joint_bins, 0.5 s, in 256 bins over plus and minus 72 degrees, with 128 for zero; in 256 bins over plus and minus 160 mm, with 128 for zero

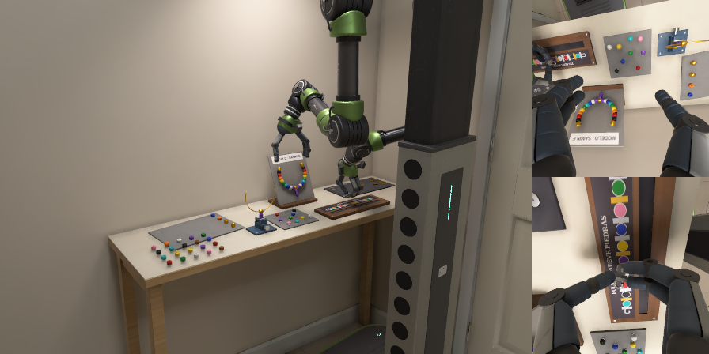R joints -46 -20 94 -39 -56 -113, 302 -85 847, -3 -8 -100, -100 9 2, 11, tips 0 -15 129, 12 12 130, -12 15 131. L joints -21 -12 121 -38 -107 -101, 369 167 1044, -4 -6 -100, 33 94 -7, 100, tips 0 59 146, 12 -58 147, -12 -58 147. Torso joints 828. Base. Camera -921 1343 1487, 74 -61 -29, -63 -77 -1

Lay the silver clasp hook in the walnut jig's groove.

108 136 118 127 132 127 17 128 128 128 128 128 128 128 128 128 128 128 128 128 128 128 203 128 128 128 128 128 128 128 128 128 128 128 128 128
